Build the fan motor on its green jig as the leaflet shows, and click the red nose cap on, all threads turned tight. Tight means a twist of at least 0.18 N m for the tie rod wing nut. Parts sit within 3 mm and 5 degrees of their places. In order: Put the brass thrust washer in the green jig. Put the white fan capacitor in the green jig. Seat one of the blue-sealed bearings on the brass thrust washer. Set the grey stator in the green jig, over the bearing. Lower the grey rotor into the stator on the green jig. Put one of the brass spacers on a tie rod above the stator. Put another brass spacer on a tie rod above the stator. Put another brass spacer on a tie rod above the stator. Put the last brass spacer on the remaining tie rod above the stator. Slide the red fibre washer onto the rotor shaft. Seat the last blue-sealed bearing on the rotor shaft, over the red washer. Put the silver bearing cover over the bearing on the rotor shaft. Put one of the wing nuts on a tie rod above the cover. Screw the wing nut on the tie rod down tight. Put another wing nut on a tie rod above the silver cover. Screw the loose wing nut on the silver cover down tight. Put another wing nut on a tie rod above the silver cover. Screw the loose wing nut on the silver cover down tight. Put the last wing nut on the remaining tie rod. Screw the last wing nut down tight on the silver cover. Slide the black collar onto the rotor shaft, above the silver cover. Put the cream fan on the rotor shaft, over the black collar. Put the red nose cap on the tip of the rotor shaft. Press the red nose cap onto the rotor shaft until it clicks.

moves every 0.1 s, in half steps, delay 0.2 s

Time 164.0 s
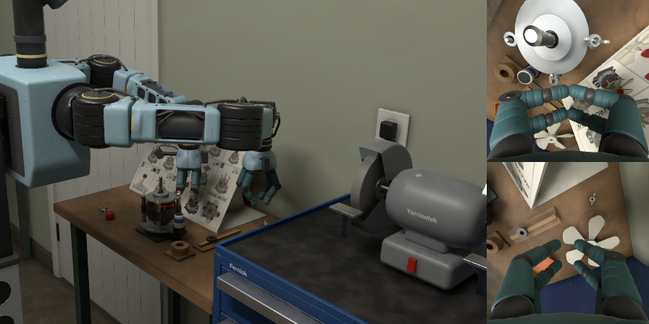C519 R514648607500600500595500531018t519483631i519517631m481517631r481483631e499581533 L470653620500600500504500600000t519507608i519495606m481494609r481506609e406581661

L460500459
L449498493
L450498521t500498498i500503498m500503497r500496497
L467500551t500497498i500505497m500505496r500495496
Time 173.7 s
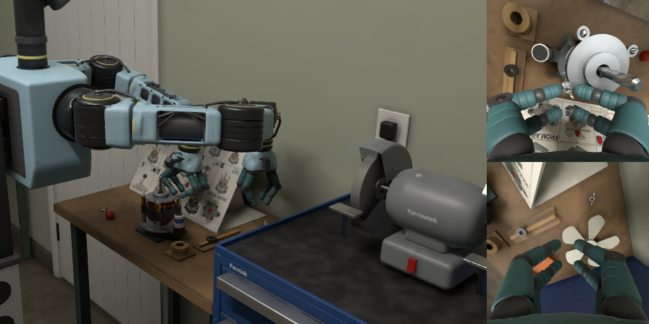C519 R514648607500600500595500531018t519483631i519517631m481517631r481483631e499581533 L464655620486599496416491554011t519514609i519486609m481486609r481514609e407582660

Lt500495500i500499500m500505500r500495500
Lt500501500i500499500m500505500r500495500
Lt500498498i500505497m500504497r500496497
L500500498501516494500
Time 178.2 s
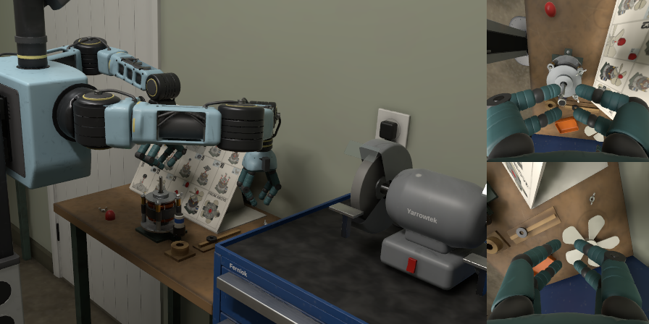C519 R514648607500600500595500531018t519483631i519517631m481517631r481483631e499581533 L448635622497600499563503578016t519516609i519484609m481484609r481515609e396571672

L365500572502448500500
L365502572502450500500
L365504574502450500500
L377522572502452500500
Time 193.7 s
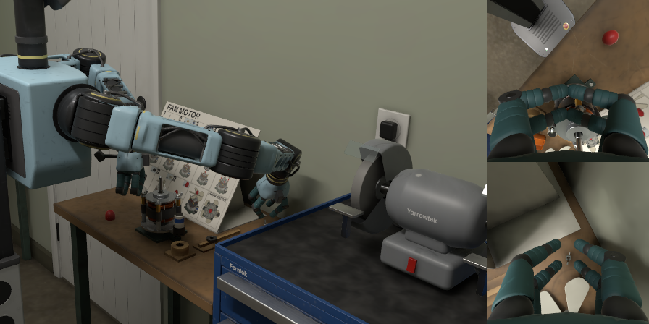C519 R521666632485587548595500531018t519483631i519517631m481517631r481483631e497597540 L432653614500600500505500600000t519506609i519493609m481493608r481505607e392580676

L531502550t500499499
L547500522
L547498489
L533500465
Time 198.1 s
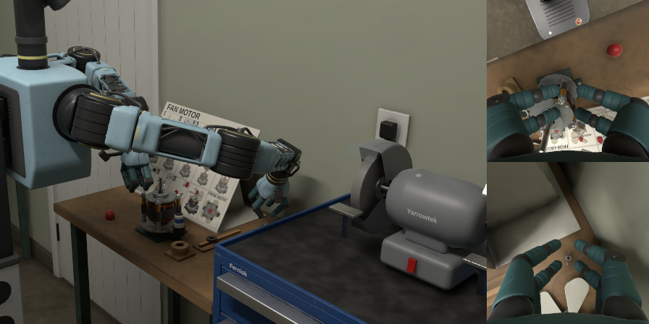C519 R521667633485587547595500531018t519483631i519517631m481517631r481483631e497597540 L436651618506600499454504589019t519518609i519483609m481482609r481517609e388579679

L505498479499436492500
L502498486499456494500
L501498492499474496500
hold
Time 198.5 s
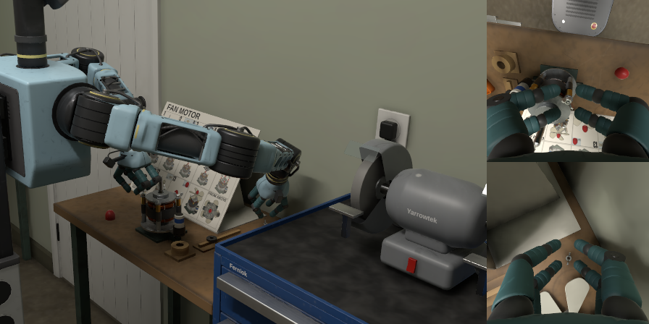C519 R521666633485587547595500531018t519483631i519517631m481517631r481483631e497597540 L437651614511599501422507562017t519517609i519484609m481483609r481517609e391579676

hold
hold
hold
L498510500502498498500
L498520498503494495500
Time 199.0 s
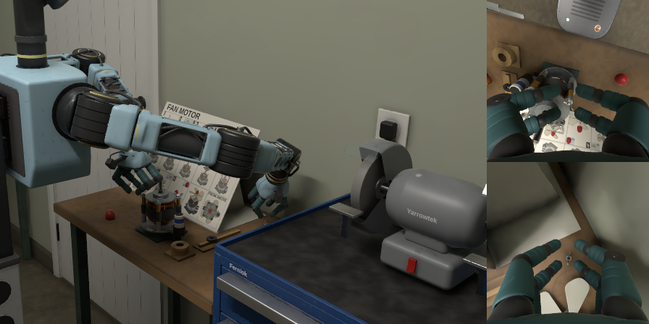C519 R521666633485587547595500531018t519483631i519517631m481517631r481483631e497597540 L437650613512599502418508556017t519517609i519484609m481483609r481517609e392580676

L498524498
L498522498504496497500
L496516501
hold
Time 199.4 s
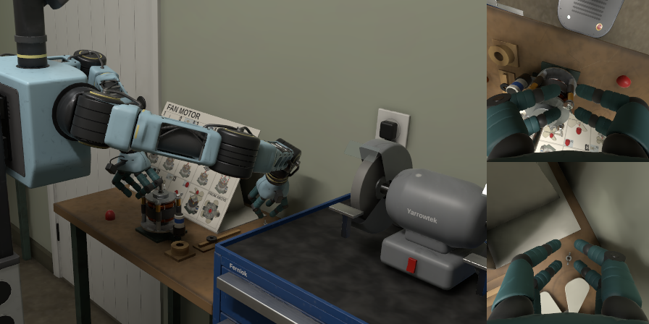C519 R521666633485587547595500531018t519483631i519517631m481517631r481483631e497597540 L437654613513599504416509554017t519517609i519484609m481483609r481517609e393581675

hold
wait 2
Lt500495500i500505500m500505500r500495500
hold
Lt500495500i500505500m500505500r500495500
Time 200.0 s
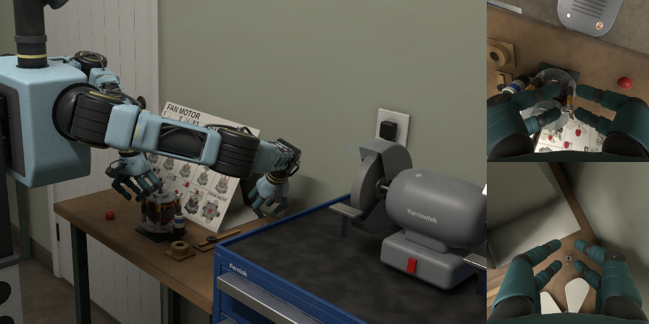C519 R521666633485587547595500531018t519483631i519517631m481517631r481483631e497597540 L437655613513599505416509554017t519517609i519484609m481483609r481517609e393582675

Lt500495500i500505500m500505500r500495500
Lt500495500i500505500m500505500r500495500
Lt500495500i500505500m500499500r500499500
Lt500495500i500505500m500499499r500501499
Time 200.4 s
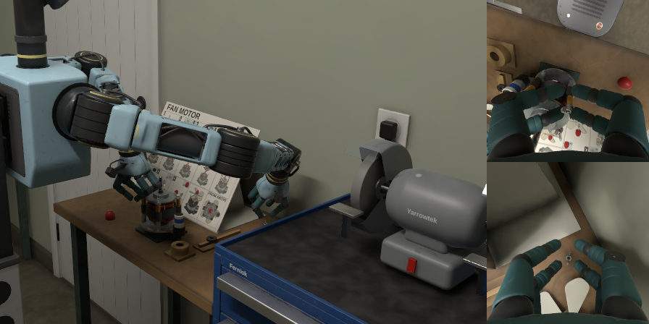C519 R521666633485587547595500531018t519483631i519517631m481517631r481483631e497597540 L437655613513599505416509554006t519511609i519489609m481488609r481512609e393582675

L498500500t500499499i500502499m500504497r500497498
L496498501499516504500t500495495i500509492m500513491r500488492
L492498503496542515500t500498497i500506495m500510495r500491495
L489496506495566521500t500501500i500500499m500503499r500498499
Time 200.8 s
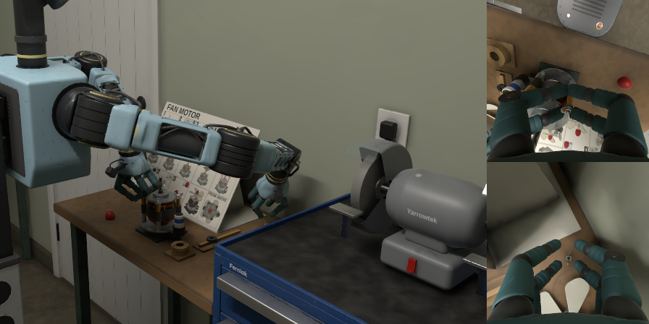C519 R521666633485587547595500531018t519483631i519517631m481517631r481483631e497597540 L437655613513599505416509554000t519506609i519493609m481488609r481511609e393582675

L487496508497580523500
L489498510501584518500i500499500
L490500512501586510500m500503498e498490502
L492500513501588504500t500497498i500505497m500508495r500493496e494488503
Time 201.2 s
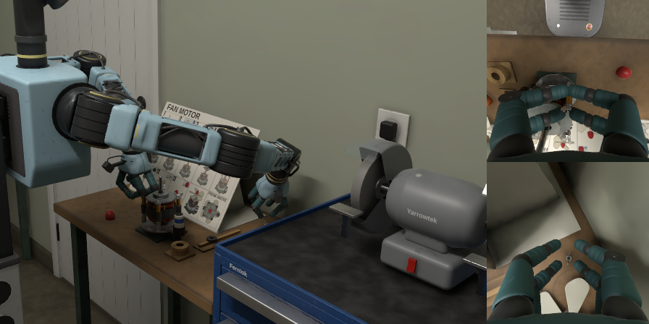C519 R521666633485587547595500531018t519483631i519517631m481517631r481483631e497597540 L436654614505600500435503576000t519507608i519493608m481489610r481510608e392581676

L494500513500588502500t500491492i500514488m500517486r500484487e493490507
L496500515500588500500t500486487i500520479m500523476r500478478e494490503
L496500515500588500500t500489490i500516484m500520480r500480481
L497500510500572500500t500493494i500511489m500516485r500483486
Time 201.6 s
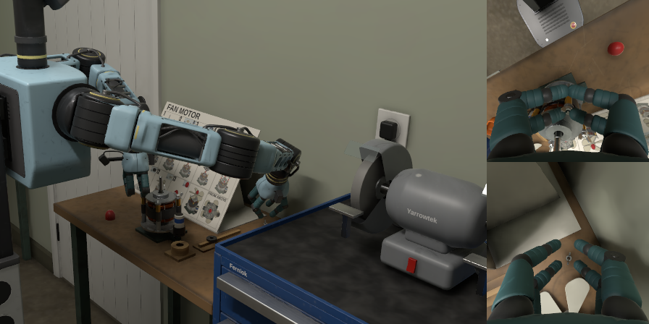C519 R521666633485587547595500531018t519483631i519517631m481517631r481483631e497596540 L435654616500600500484500599000t519506607i519495607m481491609r481510608e391579676

L499500506502546500500t500497496i500507493m500512489r500487490
Lt500500499i500502497m500508494r500491495
L498500500t500503501i500497500m500503497r500496498
Lt500504502i500495502m500501499r500498499
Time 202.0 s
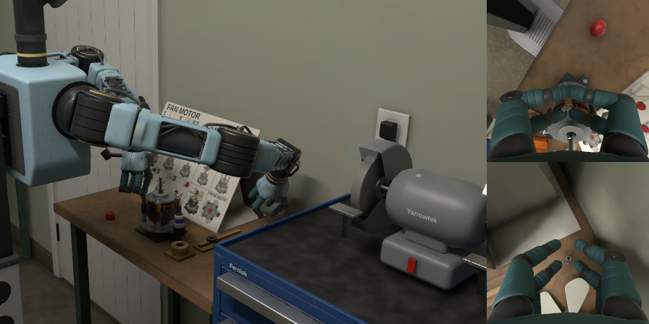C519 R521666633485587547595500531018t519483631i519517631m481517631r481483631e497596540 L435654618500600500518500598000t519506606i519496606m481491609r481509608e391578677

hold
L498500500498506500500t500498498i500503497m500508494r500493495
L499500504498532500500t500490492i500513488m500517485r500484486
L501500508500562500500t500485487i500520479m500523476r500478477
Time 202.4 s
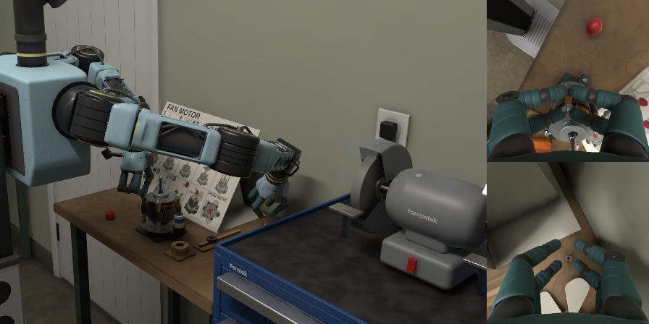C519 R521666633485587547595500531018t519483631i519517631m481517631r481483631e497596540 L435654618500600501522499598002t519510608i519491607m481490609r481510609e391578677

L504500512501586496500t500489490i500516484m500522477r500478478
L506500511501596492500t500493495i500510491m500518483r500481483
L510502511500598484500t500497497i500506495m500515487r500485487e478492515
L511502508499594478500t500500499i500502498m500511491r500488491e472494518
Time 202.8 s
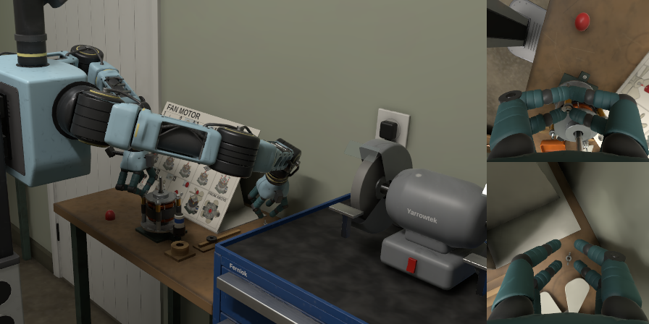C519 R521666633485587547595500531018t519483631i519517631m481517631r481483631e497596540 L435654619500600500546500589000t519505604i519496603m481491609r481510608e390578677

L509502505499570480500t500503501i500498501m500507495r500492495e476496516
Lt500505503i500493504m500502499r500497499e485494510
L502500500499518496500t500505503i500493504m500502499
Lt500500501i500499500m500506496r500493495
